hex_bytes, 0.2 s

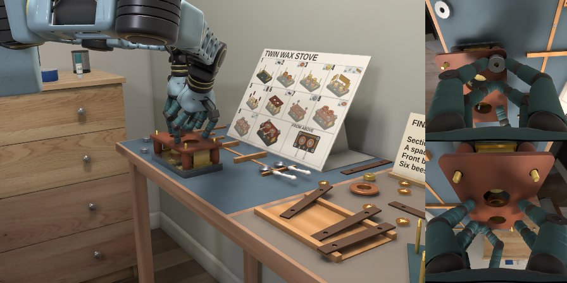R -67 267 1051, -24 88 40, -85 0 -52, 60, tips 18 -38 131, 19 38 131, -19 37 131, -19 -38 131. L -80 275 1141, 1 100 0, 89 -1 45, 18, tips 19 18 131, 19 -17 131, -19 -6 126, -19 6 127. Base. Camera 1179, -1 27 96, 100 3 0

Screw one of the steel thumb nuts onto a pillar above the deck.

8008008008008008007168077F47F680080080080080080080080080081B79F7FE80781CD69F7D800800800800800800800800800800800800800800800
